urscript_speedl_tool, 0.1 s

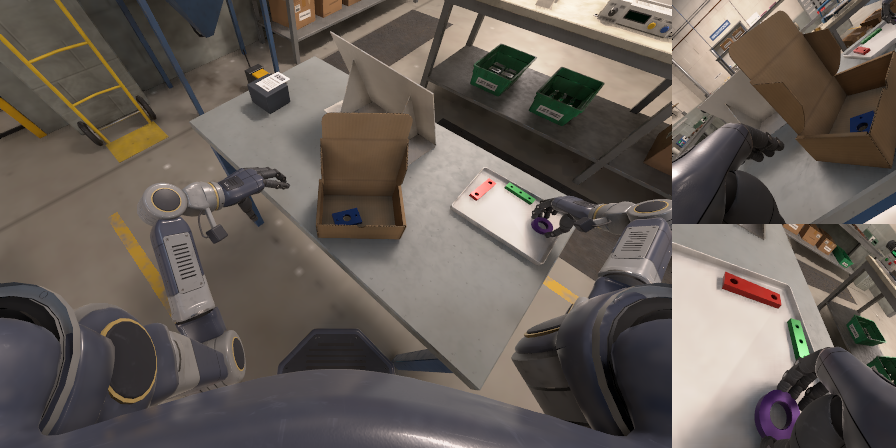R 605 635 361, 0 100 0, -15 0 99, 47, tips 15 14 124, 21 76 125, 4 76 125, -13 70 122, -27 72 109. L -169 521 365, 27 93 26, -67 37 -64, 96, tips 15 12 123, 21 -104 125, 4 -106 125, -12 -106 121, -28 -105 102. Base. Head 0 60. Camera 1454, 0 87 49, 100 0 0

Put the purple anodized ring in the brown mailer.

speedl(in_tool([-0.001, 0.000, -0.010, 0.00, 0.00, 0.00]), a=5) # right
rq_move(171) # right
set_thumb([0.000, 0.000, 0.000]) # right
set_index([0.000, 0.000, 0.000]) # right
set_middle([0.000, 0.000, 0.000]) # right
set_ring([0.000, 0.000, 0.000]) # right
set_little([0.000, 0.000, 0.000]) # right
speedl(in_tool([0.000, 0.000, 0.000, 0.00, 0.00, 0.00]), a=5) # left
rq_move(0) # left
set_thumb([0.000, 0.000, 0.000]) # left
set_index([0.000, 0.000, 0.000]) # left
set_middle([0.000, 0.000, 0.000]) # left
set_ring([0.000, 0.000, 0.000]) # left
set_little([0.000, 0.000, 0.000]) # left
set_base([0.000, 0.000, 0.00])
set_head([0.00, 0.00])
